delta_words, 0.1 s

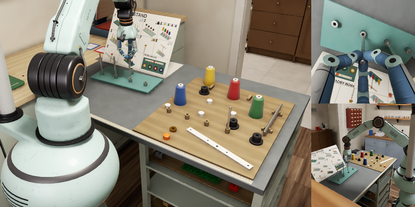R -136 558 1316, 0 100 1, -78 0 63, 3, tips 0 -10 146, 8 4 146, -8 5 146. Base. Camera 707, -1 53 85, 100 2 0

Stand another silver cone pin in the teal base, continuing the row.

R left 1 down 3 near 4 tipaway 0 close 3t500509495i489494493m511494493
